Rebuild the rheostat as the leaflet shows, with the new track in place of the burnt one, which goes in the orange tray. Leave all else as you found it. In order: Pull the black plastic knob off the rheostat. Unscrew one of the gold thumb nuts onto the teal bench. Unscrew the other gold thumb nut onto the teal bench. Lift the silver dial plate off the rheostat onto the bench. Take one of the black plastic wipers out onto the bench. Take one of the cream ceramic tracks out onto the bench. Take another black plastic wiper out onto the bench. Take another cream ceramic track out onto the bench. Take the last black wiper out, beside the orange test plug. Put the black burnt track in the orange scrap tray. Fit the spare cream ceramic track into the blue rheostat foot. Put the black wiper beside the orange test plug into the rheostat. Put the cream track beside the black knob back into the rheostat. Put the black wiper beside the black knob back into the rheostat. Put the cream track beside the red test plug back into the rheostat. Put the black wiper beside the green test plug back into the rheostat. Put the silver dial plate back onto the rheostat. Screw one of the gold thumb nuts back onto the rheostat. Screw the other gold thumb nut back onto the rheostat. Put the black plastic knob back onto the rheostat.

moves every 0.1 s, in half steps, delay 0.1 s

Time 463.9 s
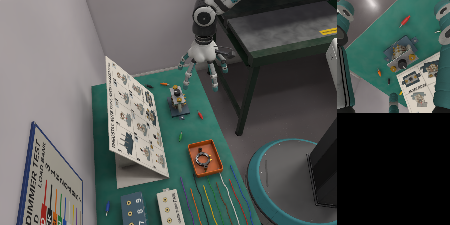C552 R520671424499600499401499485158t500410647i586472647m553573647r447573647l414472647e601547411

hold
hold
hold
hold
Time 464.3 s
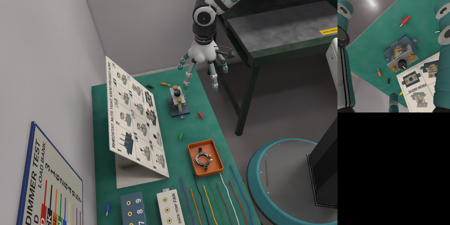C552 R520671424499600499401499485158t500410647i586472647m553573647r447573647l414472647e601547411

hold
hold
hold
hold
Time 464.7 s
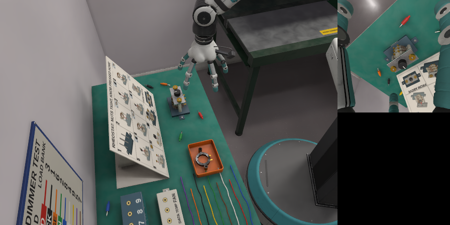C552 R520671424499600499401499485158t500410647i586472647m553573647r447573647l414472647e601547411

done
